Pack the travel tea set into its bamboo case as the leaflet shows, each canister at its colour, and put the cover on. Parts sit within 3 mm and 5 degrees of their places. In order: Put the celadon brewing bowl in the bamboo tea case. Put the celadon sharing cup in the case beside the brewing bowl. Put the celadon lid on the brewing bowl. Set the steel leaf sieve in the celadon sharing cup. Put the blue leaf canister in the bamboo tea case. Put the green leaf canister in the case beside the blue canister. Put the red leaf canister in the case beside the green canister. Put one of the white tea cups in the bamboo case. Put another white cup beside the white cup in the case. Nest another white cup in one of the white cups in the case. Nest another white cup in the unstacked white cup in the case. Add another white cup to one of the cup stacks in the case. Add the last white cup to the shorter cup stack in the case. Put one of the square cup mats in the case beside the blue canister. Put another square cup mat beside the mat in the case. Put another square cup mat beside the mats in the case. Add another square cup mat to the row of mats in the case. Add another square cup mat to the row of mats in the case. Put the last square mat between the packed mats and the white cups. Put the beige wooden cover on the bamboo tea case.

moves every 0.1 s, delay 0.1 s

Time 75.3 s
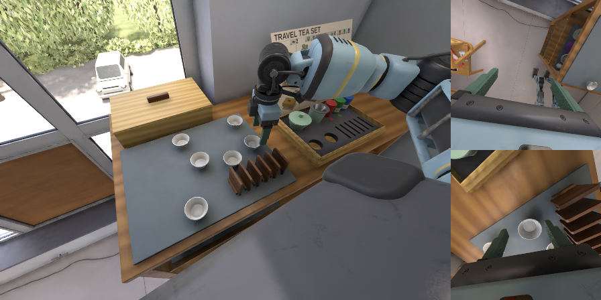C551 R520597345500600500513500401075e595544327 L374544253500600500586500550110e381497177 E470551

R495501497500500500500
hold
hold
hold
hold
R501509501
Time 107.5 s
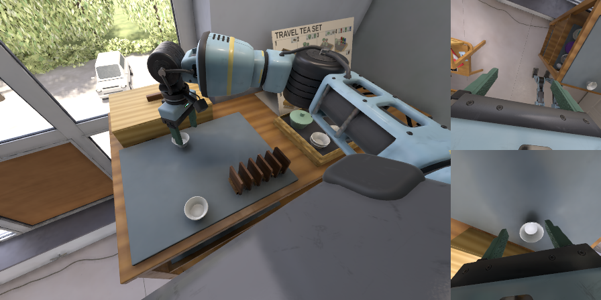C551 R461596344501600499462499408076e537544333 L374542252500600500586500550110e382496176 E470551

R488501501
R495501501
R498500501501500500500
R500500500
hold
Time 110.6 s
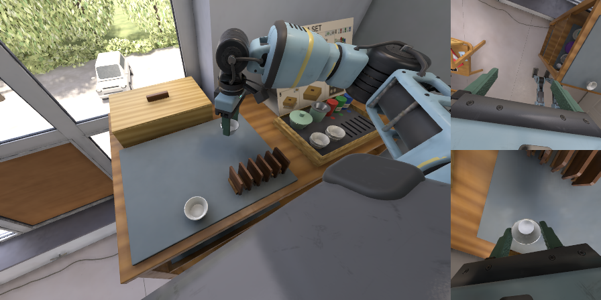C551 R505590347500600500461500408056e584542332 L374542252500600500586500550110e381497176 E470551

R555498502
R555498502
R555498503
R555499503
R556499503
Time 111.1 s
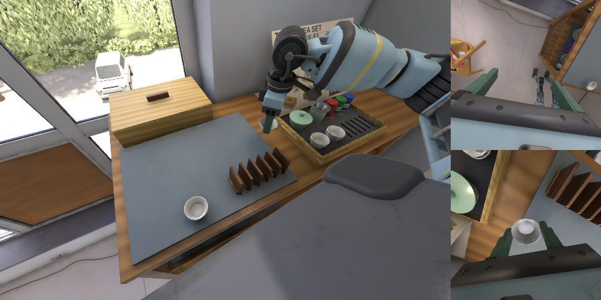C551 R535589349500600500461500408056e609543319 L374542252500600500586500550110e381497176 E470551

R556499503
R555498503
R555498502
R555499502
R555499503
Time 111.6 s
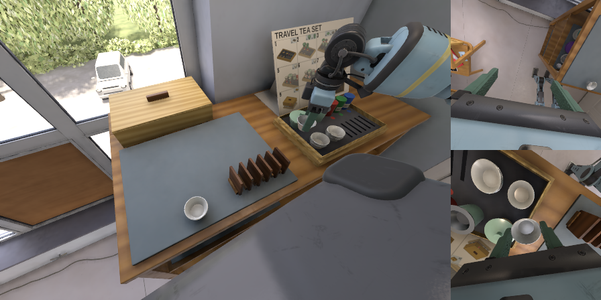C551 R565589351499600500462500408056e627542300 L374542252500600500586500550110e381497176 E470551

R551499503
R544500502
R531504502500500499500e508502485 Le500499500
R518506501
R508505501
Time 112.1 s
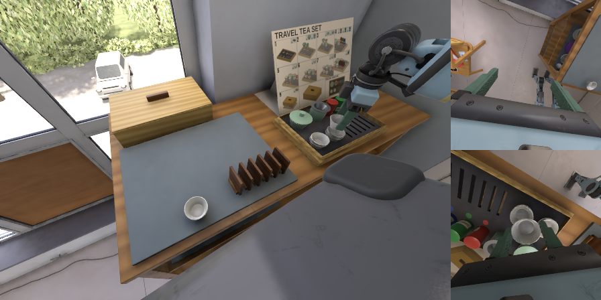C551 R588590353500600500462500408056e633542290 L374542252500600500586500550110e381497176 E470551

R503503500
R501501500
hold
hold
R501503500
R502506500
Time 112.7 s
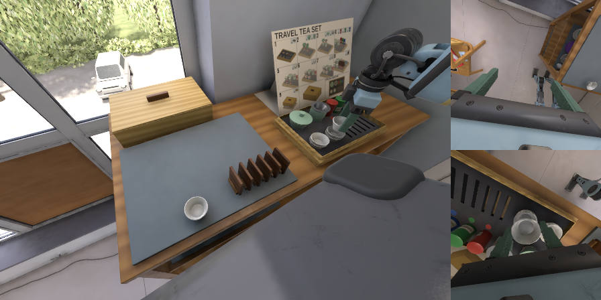C551 R589591353500600500461500408056e633542289 L374542252500600500586500550110e381497176 E470551

R502508501
R501509501
R500509500
R499509499
R500510499
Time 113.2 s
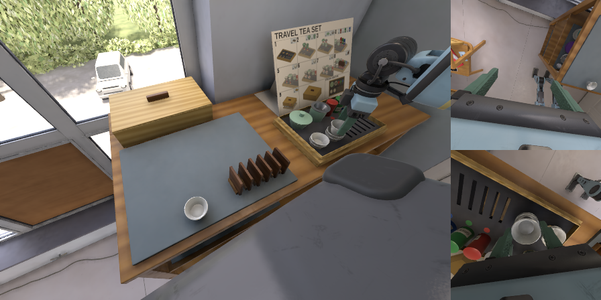C551 R590596353500600500461500408056e633542289 L374542252500600500586500550110e381497176 E470551

R500509500
R500505500
hold
hold
R500500500500500500512
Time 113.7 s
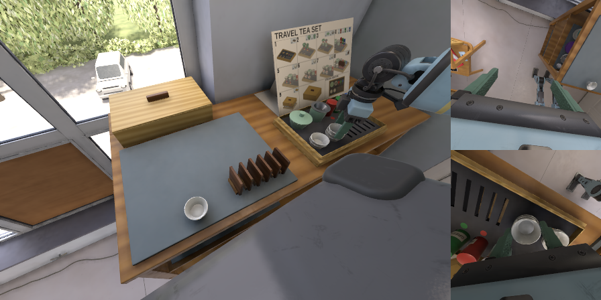C551 R590599353500600500461500408056e633542289 L374542252500600500586500550110e381497176 E470551

hold
hold
hold
R499498500
R496488500
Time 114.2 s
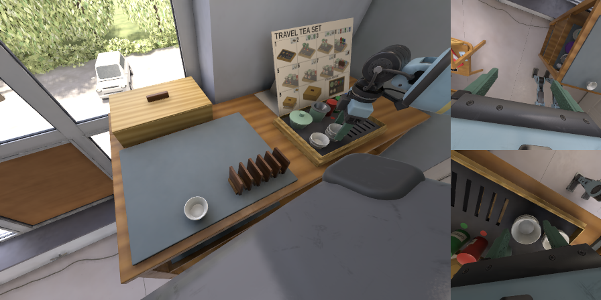C551 R590599353500600500461500408068e633542289 L374542252500600500586500550110e381497176 E470551

R490477499500500500508
R475473495
R461475491
R451482488
R447490486
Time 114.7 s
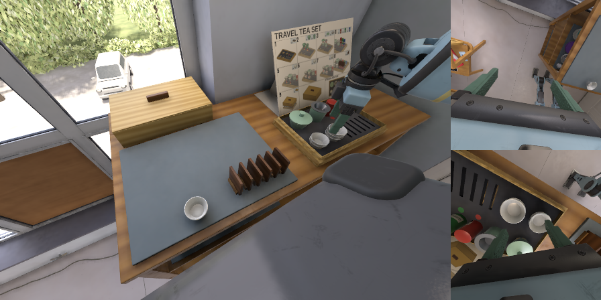C551 R574586349500600500461500408076e630542296 L374542252500600500586500550110e381497176 E470551

R447497484
R448501482
R449503480
R449503479e475498529
R449503477500500501500e471497529
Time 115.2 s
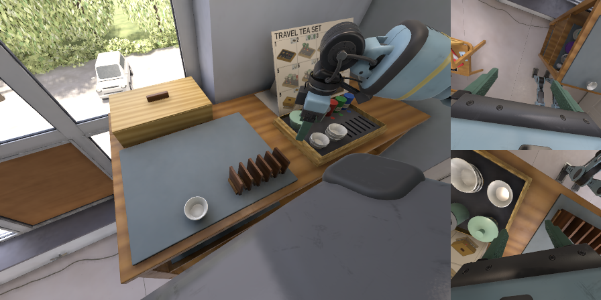C551 R546587339501600500461500408076e617542311 L374543252500600500586500550110e381497176 E470551

R450503476e467497529
R451504473
R452502472
R453503470
R453503469e453497524
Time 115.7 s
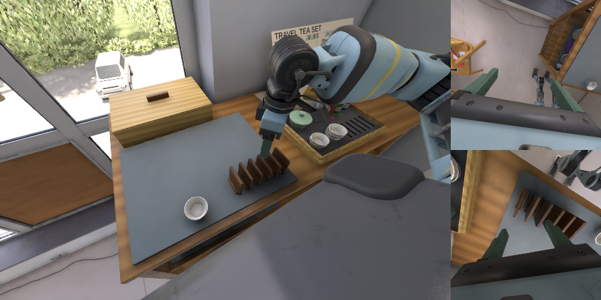C551 R520588324501600500461500408076e596542327 L374542252500600500586500550110e381497176 E470551

R454503468
R456503467500500501500
R456504465
R457503464e443498511
R458503463
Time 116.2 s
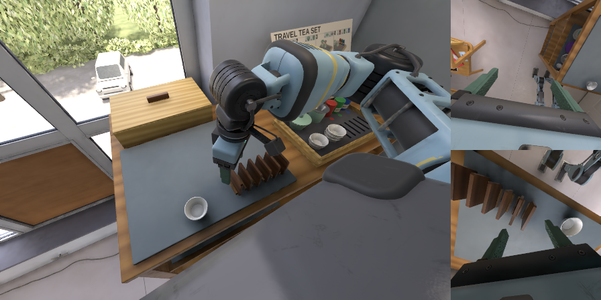C551 R496590305500600500461500408076e567542335 L374543252500600500586500550110e381497176 E470551

R460503462
R463505465
R469509469
R480512478
R490512489
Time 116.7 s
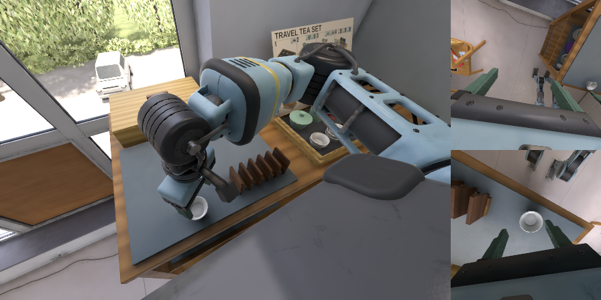C551 R479594287501600500461500408076e541543334 L374542252500600500586500550110e382496176 E470551

R496508496
R499504499
hold
hold
hold
R501509501
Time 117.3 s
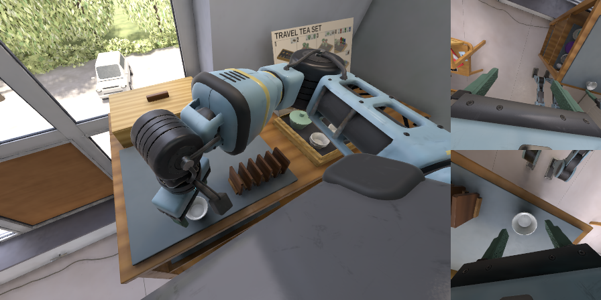C551 R477596286500600500461500408076e539544334 L374542252500600500586500550110e381497176 E470551

R502517501500500501500e505507501
R502519501
R501516501
R500510500
R500503500
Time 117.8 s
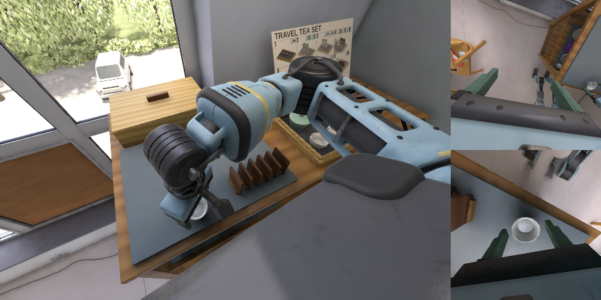C551 R478604287500600500461500408076e540549334 L374543252500600500586500550110e381497176 E470551

hold
R500500500500500500460
R500500500500500500460
R500500500500500500460
R500500500500500500460
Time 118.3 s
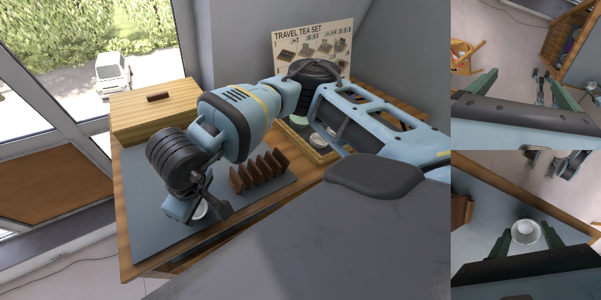C551 R478604287499600500461500408056e540549334 L374543252500600500586500550110e381497176 E470551

R500500500500500500490
R500500500500500500490
R500498500500500500490
R501487501
R503474504
R508462510
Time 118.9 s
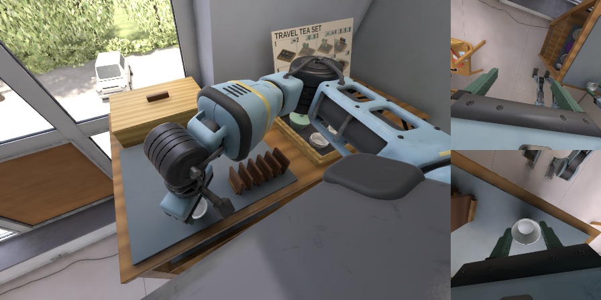C551 R479599287499600500461500408056e541546334 L374543252500600500586500550110e381497176 E470551

R515456517
R524460525
R531469531
R536479535e553491500
R540485537500500499500e555494496
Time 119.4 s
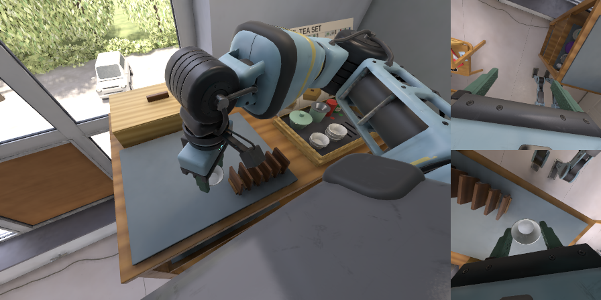C551 R492580302499600500461499408056e562537335 L374543252500600500586500550110e381497176 E470551

R542492536e554499492
R544497535
R545501533
R547503532
R547505530
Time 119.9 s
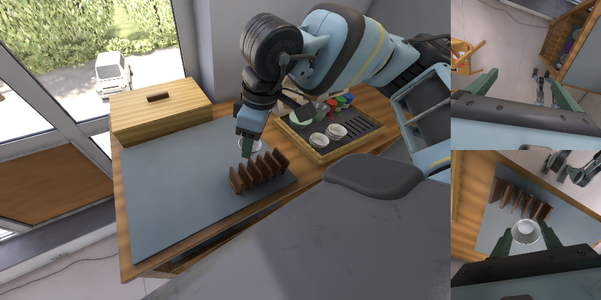C551 R516579321499600499461499408056e592539329 L374543252500600500586500550110e381497176 E470551

R548506528500500499500
R549507526
R550507524
R551507522
R551506521
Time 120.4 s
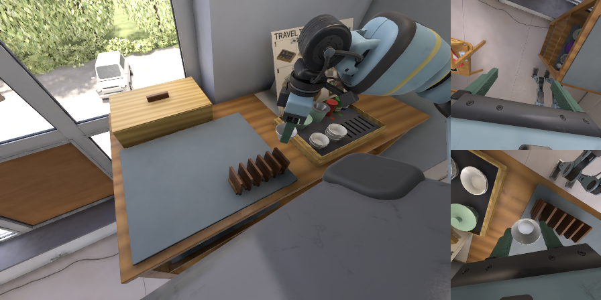C551 R542582335499600499462499408056e616542313 L374543252500600500586500550110e381497176 E470551

R552506519
R552507517
R549510514
R542512511500500499500
R528513507e511502483
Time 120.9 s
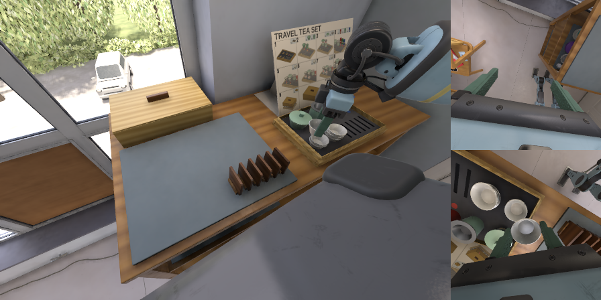C551 R569587344499600499462499408056e629541296 L374543252500600500586500550110e381497176 E470551

R515513503e506503491
R505508501e503501496
R501503500e502500499
R500502500
hold
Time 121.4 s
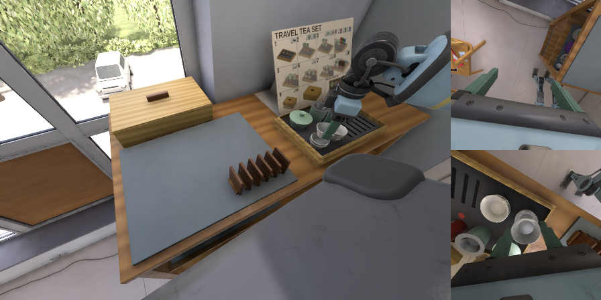C551 R573591345500600499462499408056e631542293 L374542252500600500586500550110e381496176 E470551

R500500500
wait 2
R500503500
R500506500
R500508500
R500509499
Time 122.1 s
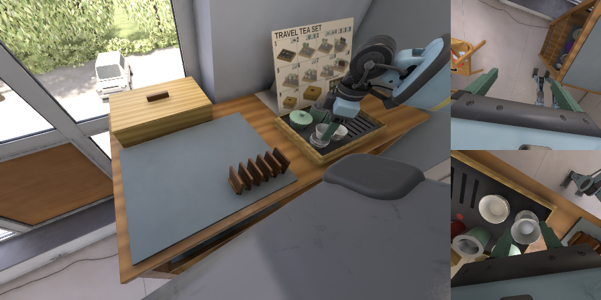C551 R573593345500600499461499408056e631542293 L374542252500600500586500550110e381496176 E470551

R500509499
R500509500
R501510500
R500509500
R500505500
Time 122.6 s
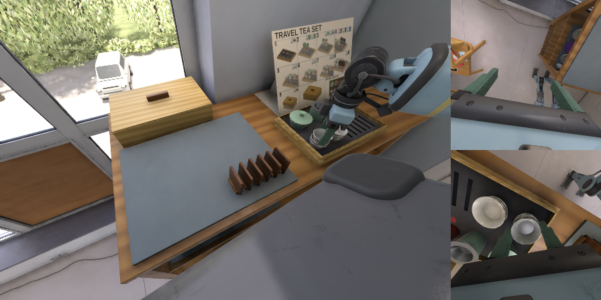C551 R573598344500600499461499408056e631542293 L374542252500600500586500550110e381496176 E470551

hold
hold
R500500500500500500512
hold
hold
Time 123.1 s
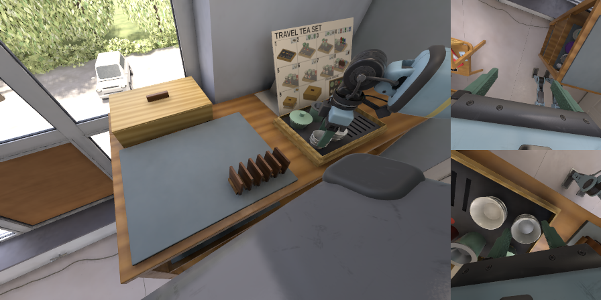C551 R573599344500600499461499408068e631542293 L374542252500600500586500550110e381496176 E470551

hold
R498494499
R496483498500501500500
R488476493500505500460
R477476487500512500460
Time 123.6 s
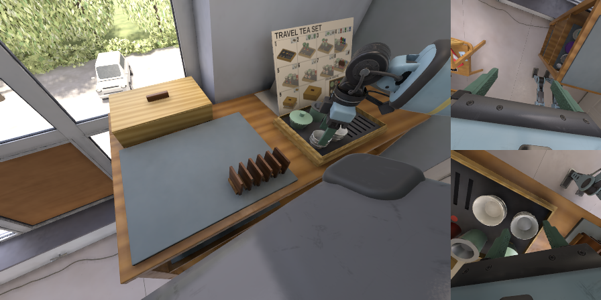C551 R571593343500600500458499409064e631542294 L374542252500600500586500550110e381496176 E470551

R469482483500517500460
R467490481500518500469
R467496481500518500500
R467500481500519500500
R467501480500519500500
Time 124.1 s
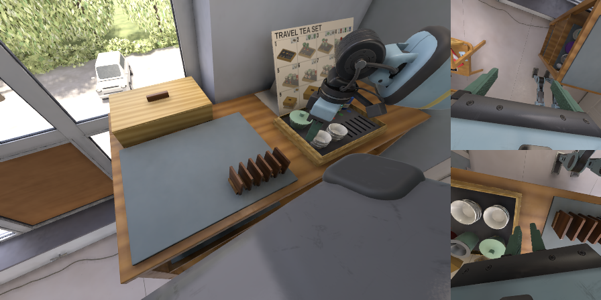C551 R553587333500600500431500428018e624542303 L374542252500600500586500550110e381496176 E470551

R467502480500518500500e483499522
R468502481500517500500e481497523
R472501484500516501500
R478501487500512501500
R485501491500508500500
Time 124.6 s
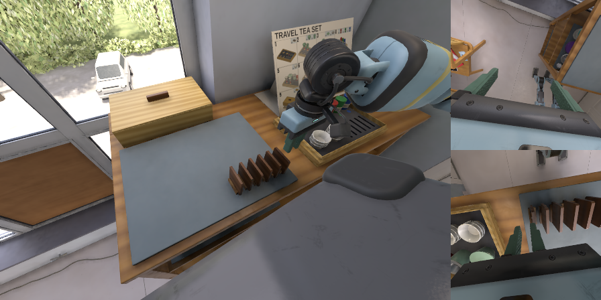C551 R538588323500600500413500451018e615542314 L374542252500600500586500550110e381497176 E470551

R491501495500504500500
hold
R499500500
hold
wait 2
R500507501
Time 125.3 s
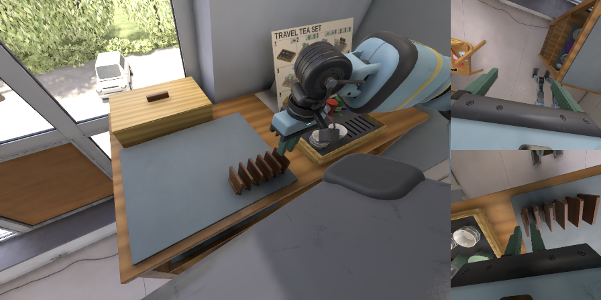C551 R536588322500600500411500454018e613542316 L374542252500600500586500550110e381497176 E470551

R500515502
R500518501
R500517501
R500516500
R500513500
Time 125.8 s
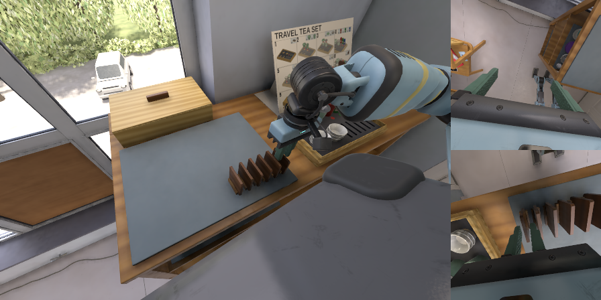C551 R536596323500600500411500454018e613545316 L374542252500600500586500550110e381497176 E470551

R500507500
R500502500
hold
R500500500500500500481
hold
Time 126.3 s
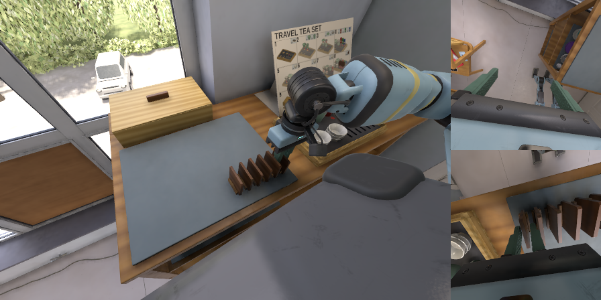C551 R535599323500600500411500454017e613545315 L374542252500600500586500550110e381497176 E470551

hold
hold
R500498500
R502488501
R505476502
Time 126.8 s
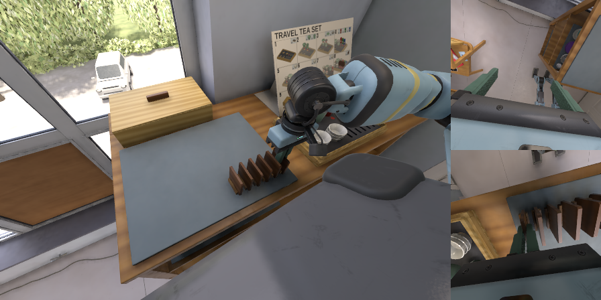C551 R536598323500600500411500454005e613545315 L374542252500600500586500550110e381497176 E470551

R513466507
R522462512
R532468517
R540476521
R545484523
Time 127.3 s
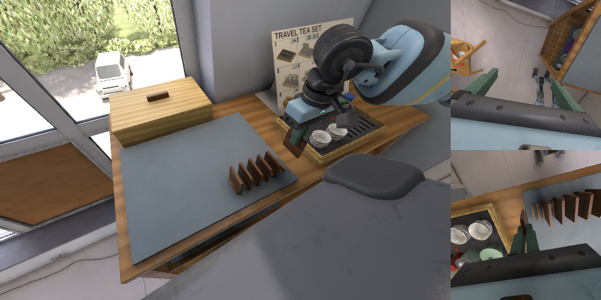C551 R547581329499600500411499454005e622541306 L374542252500600500586500550110e381497176 E470551

R547491524
R547496525
R547500525500500499500
R548503525
R548505525e509503485
